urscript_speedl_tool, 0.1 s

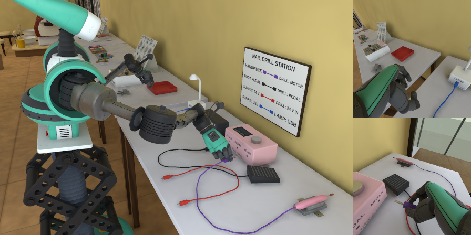R 195 623 992, 39 91 16, 39 0 -92, 4, tips 15 32 124, 16 57 125, 6 45 63, -10 41 57, -22 42 51. L -139 513 1569, 42 91 -1, -5 2 -100, 16, tips 17 -25 106, 17 -69 107, 6 -43 74, -10 -40 66, -22 -39 60. Base. Camera 686, -1 41 91, 100 1 0

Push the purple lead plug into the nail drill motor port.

speedl(in_tool([0.018, -0.016, 0.101, 0.00, 0.00, 0.00]), a=5) # right
rq_move(254) # right
set_thumb([0.000, 0.000, 0.000]) # right
set_index([0.000, 0.000, 0.000]) # right
set_middle([0.000, 0.000, 0.000]) # right
set_ring([0.000, 0.000, 0.000]) # right
set_little([0.000, 0.000, 0.000]) # right
speedl(in_tool([0.000, 0.000, 0.000, 0.00, 0.00, 0.00]), a=5) # left
rq_move(211) # left
set_thumb([0.000, 0.000, 0.000]) # left
set_index([0.000, 0.000, 0.000]) # left
set_middle([0.000, 0.000, 0.000]) # left
set_ring([0.000, 0.000, 0.000]) # left
set_little([0.000, 0.000, 0.000]) # left
set_base([0.000, 0.000, 0.00])
